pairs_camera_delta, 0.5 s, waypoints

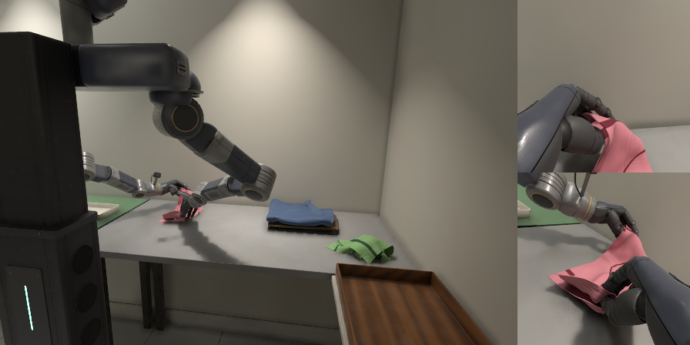R -331 191 1243, -41 83 37, -22 -49 84, 0, tips 10 52 119, 20 54 125, 3 60 126, -13 51 121, -27 54 109. L -360 105 1450, 82 50 28, -6 55 -83, 0, tips 20 -48 120, 26 -59 126, 4 -48 122, -13 -50 122, -27 -52 110. Base. Camera 1259, 2 -98 -21

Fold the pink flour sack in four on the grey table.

R: position x=+0 y=+0 z=+0 thumb thumb_x=+10 thumb_y=+22 thumb_z=-13 index index_x=+0 index_y=-17 index_z=-8 middle middle_x=+1 middle_y=-13 middle_z=-6 ring ring_x=+0 ring_y=+0 ring_z=+0 little little_x=+0 little_y=+0 little_z=+0 | L: position x=+0 y=+0 z=+0 grip=+29 thumb thumb_x=-6 thumb_y=+24 thumb_z=+4 index index_x=-5 index_y=-9 index_z=-1 middle middle_x=+0 middle_y=-21 middle_z=+3 ring ring_x=+0 ring_y=-18 ring_z=+0 little little_x=-1 little_y=-18 little_z=+0 | base forward=+0 left=+0 turn_left=+0.0
